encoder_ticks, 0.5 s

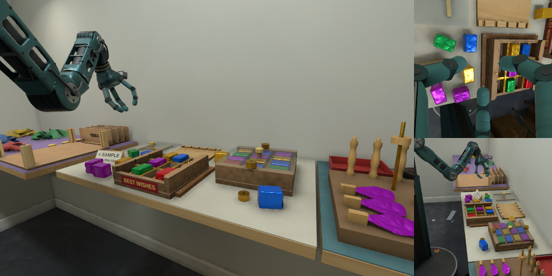R joints -69 35 104 0 -105 135, 319 436 237, 44 -12 -89, 22 -95 23, 48, tips 0 -33 152, 28 16 152, -28 16 152. Torso joints 708. Base. Camera 355 -404 261, 33 92 -21, 94 -34 -4
1263,2452,3226,2048,850,3585,48,0,-33,152,28,16,152,-28,16,152,708,0,0,2048

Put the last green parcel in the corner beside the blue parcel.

1275,2461,3159,2092,906,3543,71,0,-45,152,39,22,152,-39,23,152,708,0,0,2047
